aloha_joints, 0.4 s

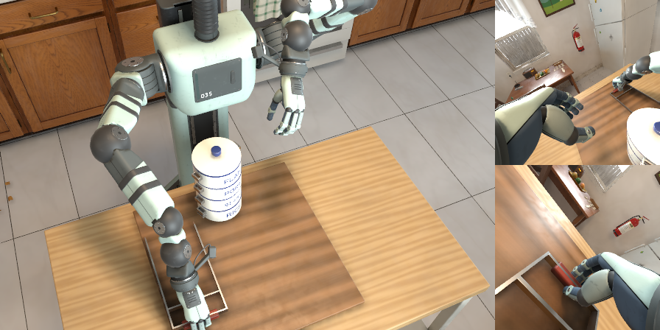R joints 108 28 46 66 34 -2 -44, 684 -256 27, 2 0 -100, 100 1 2, 14, tips 14 25 104, 19 51 105, 3 52 104, -11 52 102. L joints 145 34 88 111 70 -17 8, 433 33 351, 1 -44 -90, -100 0 -1, 34, tips 13 -16 104, 18 -62 106, 4 -63 106, -10 -63 102. Torso joints 695. Base. Camera 1158 -342 1239, -56 24 -79, 38 92 1
[2.534, 0.590, 1.527, 1.932, 1.219, -0.300, 0.147, 0.43, 0.013, -0.016, 0.104, 0.018, -0.062, 0.106, 0.004, -0.063, 0.106, -0.010, -0.063, 0.102, 1.886, 0.493, 0.806, 1.149, 0.591, -0.041, -0.770, 0.17, 0.014, 0.025, 0.104, 0.019, 0.051, 0.105, 0.003, 0.052, 0.104, -0.011, 0.052, 0.102, 0.695, 0.000, 0.000, 0.000]

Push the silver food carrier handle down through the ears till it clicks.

[2.537, 0.591, 1.530, 1.934, 1.221, -0.303, 0.149, 0.42, 0.013, -0.016, 0.104, 0.018, -0.063, 0.105, 0.004, -0.063, 0.105, -0.010, -0.062, 0.102, 2.035, 0.650, 0.851, 1.370, 0.510, 0.134, -0.866, 0.00, 0.019, 0.061, 0.085, 0.017, 0.029, 0.094, 0.004, 0.043, 0.101, -0.010, 0.048, 0.101, 0.694, 0.000, 0.000, 0.000]
